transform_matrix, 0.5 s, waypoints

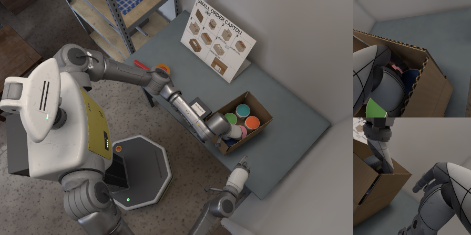R 626 -234 200, 40 34 -85, 65 55 52, 52, tips 11 4 134, 16 98 136, 7 47 80, -11 43 71. L 633 -86 115, -18 3 -98, -95 25 18, 45, tips 12 -10 134, 17 -93 135, 7 -49 68, -11 -47 60. Base. Camera 389 -329 1374, 1 32 -95, 96 -25 -7
right matrix: -0.647 0.650 0.399 0.626 0.763 0.549 0.341 -0.234 0.003 0.525 -0.851 0.200; gripper: 0.052; thumb: 0.011 0.004 0.134; index: 0.016 0.098 0.136; middle: 0.007 0.047 0.080; ring: -0.011 0.043 0.071
left matrix: -0.251 -0.951 -0.178 0.633 -0.968 0.250 0.029 -0.086 0.017 0.180 -0.984 0.115; gripper: 0.045; thumb: 0.012 -0.010 0.134; index: 0.017 -0.093 0.135; middle: 0.007 -0.049 0.068; ring: -0.011 -0.047 0.060
base: 0.000 0.000 0.000

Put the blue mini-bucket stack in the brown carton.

right matrix: -0.647 0.650 0.399 0.626 0.763 0.550 0.341 -0.234 0.002 0.525 -0.851 0.200; middle: 0.007 0.047 0.079; ring: -0.011 0.044 0.071
left matrix: -0.249 -0.953 -0.172 0.632 -0.968 0.249 0.024 -0.085 0.020 0.172 -0.985 0.081; gripper: 0.030; thumb: 0.011 -0.016 0.134; index: 0.017 -0.087 0.135; middle: 0.007 -0.048 0.068; ring: -0.011 -0.046 0.061
